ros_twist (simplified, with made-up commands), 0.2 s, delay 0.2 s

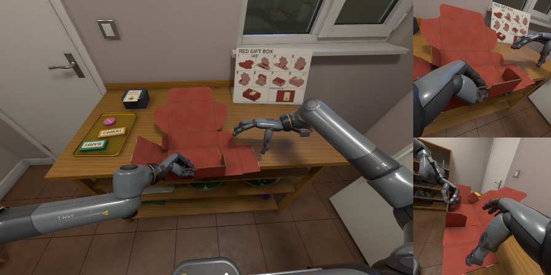R 520 -202 943, -21 51 -84, 50 79 36, 96, tips 17 -20 118, 30 113 119, 6 114 120, -19 114 117. L 432 29 902, -7 -73 -68, -100 4 6, 0, tips 17 -37 123, 24 -50 124, 6 -51 124, -13 -51 120. Base. Head -4 47. Camera 129 -6 1405, 68 -5 -73, -7 -100 0

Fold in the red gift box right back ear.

right_twist: {linear: {x: 0.030, y: -0.005, z: 0.007}, angular: {x: 0.24, y: 0.57, z: -0.37}}
right_gripper: {position: 0.096}
right_thumb: {thumb_x: 0.000, thumb_y: 0.000, thumb_z: 0.000}
right_index: {index_x: 0.000, index_y: 0.000, index_z: 0.000}
right_middle: {middle_x: 0.000, middle_y: 0.000, middle_z: 0.000}
right_ring: {ring_x: 0.000, ring_y: 0.000, ring_z: 0.000}
left_twist: {linear: {x: 0.000, y: 0.000, z: 0.000}, angular: {x: 0.00, y: 0.00, z: 0.00}}
left_gripper: {position: 0.000}
left_thumb: {thumb_x: 0.000, thumb_y: 0.000, thumb_z: 0.000}
left_index: {index_x: 0.000, index_y: 0.000, index_z: 0.000}
left_middle: {middle_x: 0.000, middle_y: -0.007, middle_z: 0.005}
left_ring: {ring_x: -0.001, ring_y: 0.007, ring_z: -0.005}
cmd_vel: {linear: {x: 0.000, y: 0.000}, angular: {z: 0.00}}
head: {pan: 0.00, tilt: 0.00}
